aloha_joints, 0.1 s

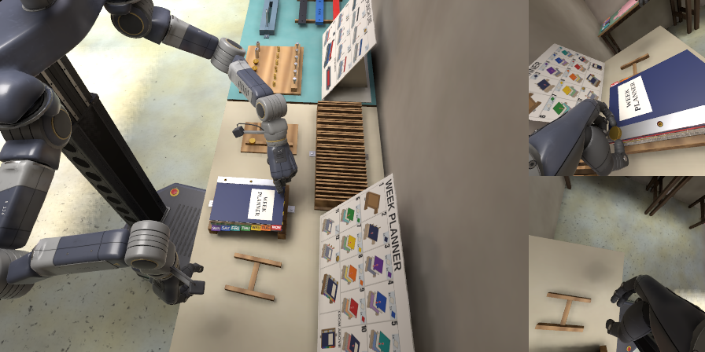R joints 73 74 -80 94 73 -102 127, 443 -365 186, 20 54 -82, -28 -77 -57, 29, tips 14 25 124, 23 68 126, 7 69 125, -10 40 66, -22 39 59. L joints 22 53 -72 73 62 -58 -21, 544 -8 87, 0 1 -100, -48 87 1, 14, tips 17 -27 106, 18 -67 108, 6 -45 63, -10 -43 56, -22 -42 51. Torso joints 628. Base. Camera 695 -528 956, -19 52 -84, 96 28 -5
[0.379, 0.932, -1.253, 1.267, 1.078, -1.021, -0.360, 0.15, 0.017, -0.027, 0.106, 0.018, -0.067, 0.108, 0.006, -0.045, 0.063, -0.010, -0.043, 0.056, -0.022, -0.042, 0.051, 1.279, 1.288, -1.397, 1.640, 1.268, -1.777, 2.225, 0.30, 0.014, 0.025, 0.124, 0.023, 0.068, 0.126, 0.007, 0.069, 0.125, -0.010, 0.040, 0.066, -0.022, 0.039, 0.059, 0.628, 0.000, 0.000, 0.000]

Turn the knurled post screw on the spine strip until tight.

[0.380, 0.860, -1.268, 1.399, 0.690, -1.049, 0.207, 0.15, 0.017, -0.027, 0.107, 0.018, -0.067, 0.107, 0.006, -0.044, 0.069, -0.010, -0.041, 0.061, -0.021, -0.040, 0.055, 1.279, 1.289, -1.397, 1.639, 1.267, -1.777, 2.225, 0.30, 0.015, 0.025, 0.124, 0.023, 0.068, 0.126, 0.007, 0.069, 0.125, -0.010, 0.040, 0.066, -0.021, 0.039, 0.059, 0.628, 0.000, 0.000, 0.000]
